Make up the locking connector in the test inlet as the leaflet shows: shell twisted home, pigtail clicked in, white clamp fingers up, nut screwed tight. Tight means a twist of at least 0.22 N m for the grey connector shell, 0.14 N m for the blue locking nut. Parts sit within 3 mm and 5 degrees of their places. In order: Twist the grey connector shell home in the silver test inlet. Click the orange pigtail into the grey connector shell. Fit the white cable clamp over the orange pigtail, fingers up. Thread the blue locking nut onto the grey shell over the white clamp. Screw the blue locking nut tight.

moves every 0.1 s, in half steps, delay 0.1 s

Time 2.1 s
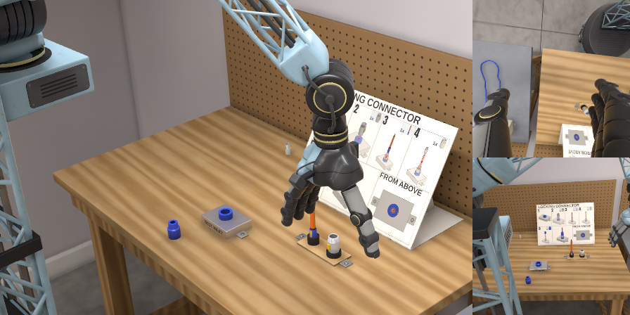C527 R534698558499600500435500576152t500408676i530590678m500590678r470590678e458543572

hold
Ri500503499r500503499
Ri500513494r500513494
Ri500520490r500520490
Ri500528482r500528482
Ri500522485r500522485
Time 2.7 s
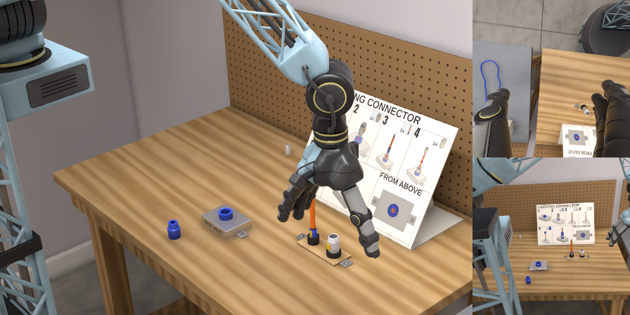C527 R534698558499600500435500576152t500408676i530605672m500590678r470605672e458543572

Ri500515489r500515489
Ri500508494r500508494
hold
hold
R501504508500508500500t500504500m500497500
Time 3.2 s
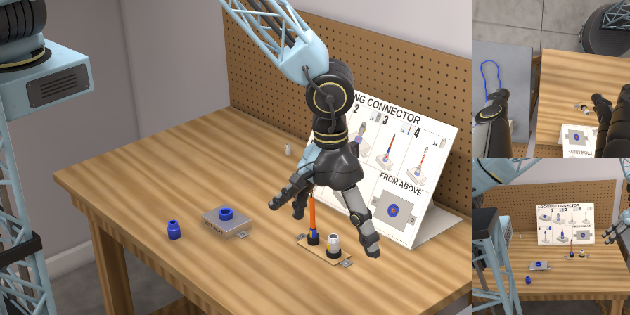C527 R534698558499600500435500576152t500407676i530624657m500590678r470624657e458543572

R501512520500520500500t500507500m500493500
R505522538500534500500t500510500m500490500
R506532552500548500500t500511500m500489500
R506538562500556500500t500510499m500490499
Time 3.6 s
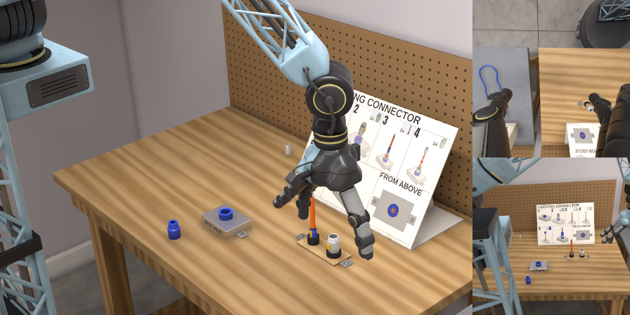C527 R535702564500600500450499586143t500416676i530623658m500581679r470623658e463544578

R507540566500560500500t500508499m500490499
R509538566500562500500t500507499m500490499
R509538566500562500500t500506500m500489500
R507540566500560500500t500507500m500489500
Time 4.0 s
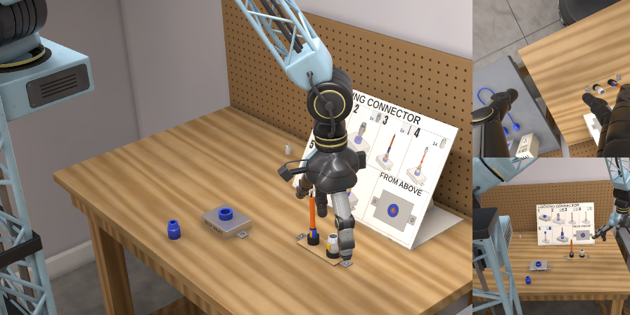C527 R536709575500600500487499599122t500425676i530623658m500570678r470623658e471545587

R505540566500560500500t500507500m500488500
R507540566500560500500t500508500m500488500
R507538566500560500500t500509500m500488500
R507540566500560500500t500509500m500488500
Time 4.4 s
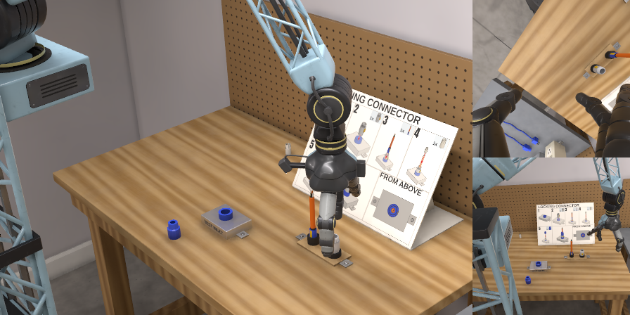C527 R537718591500600501537500593099t500433676i530623658m500555678r470623658e482550604

R507540564500560500500t500509500m500488500
R507538564500560500500t500509500m500488500
R507538566500560500500t500509500m500488500
R507540566500560500500t500509500m500495500
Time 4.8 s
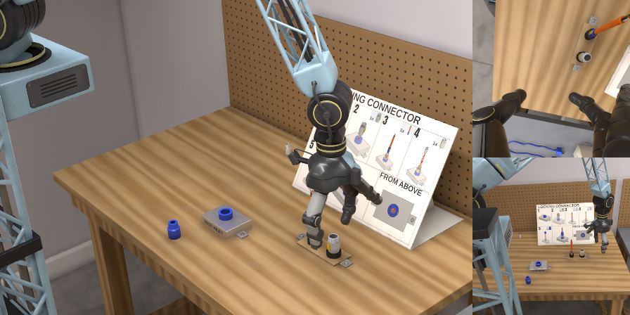C527 R539726602500600501570500571078t500441676i530623658m500542678r470623658e487554615

R507540566498560500500t500510500m500495500
R507540566500562500500t500511500m500497500
R509538566500562498500t500512500
R506540562500560500500t500512500
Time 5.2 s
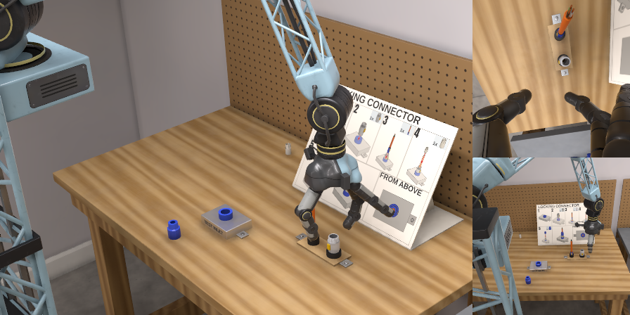C527 R540734616500600500594500533060t500452676i530623658m500535678r470623658e493560631

R506538562500556500500t500503499i500501499m500494499r500501499
R504532554500548500500t500509498i500498502m500483496r500498502
R505522540500534498500t500502500i500501499m500500501r500501499
R502514524500520498500t500503500m500500501
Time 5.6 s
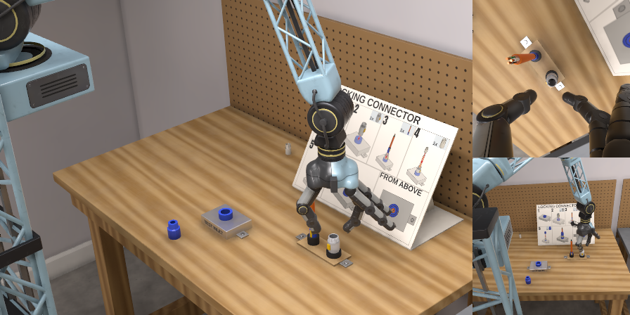C527 R541742629499600500600501492045t500461675i530623659m500529677r470623659e496567645

R501506510500508500500t500501501i500503497m500510502r500503497
R500500502500502500500
Ri500503497m500504500r500503497
hold
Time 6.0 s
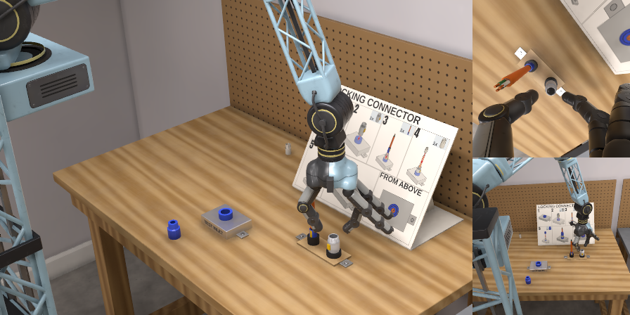C527 R542744632500600500598500482045t500464676i530622659m500532678r470622659e497569648

Ri500504496r500504496
hold
R500508500
R500520500
R498532500
